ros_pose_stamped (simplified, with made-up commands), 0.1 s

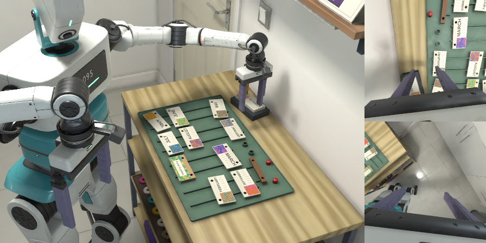R 372 -347 405, 0 0 -100, 0 -100 0, 128. L 481 522 114, 0 1 -100, -62 -78 -1, 68. Base. Camera 837 -897 1149, -32 72 -61, 91 41 0
right_pose: {position: {x: 0.3718, y: -0.3472, z: 0.4053}, orientation: {x: 1.000, y: 0.000, z: 0.000, w: 0.000}}
right_gripper: {position: 0.1280}
left_pose: {position: {x: 0.4806, y: 0.5222, z: 0.1144}, orientation: {x: -0.944, y: 0.330, z: 0.000, w: 0.004}}
left_gripper: {position: 0.0681}
base: {forward: 0.0000, left: 0.0000, turn_left: 0.000}

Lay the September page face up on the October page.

right_pose: {position: {x: 0.3717, y: -0.3472, z: 0.4054}, orientation: {x: 1.000, y: 0.000, z: 0.000, w: 0.000}}
left_pose: {position: {x: 0.4980, y: 0.4622, z: 0.1044}, orientation: {x: -0.938, y: 0.346, z: 0.000, w: -0.003}}
left_gripper: {position: 0.0621}
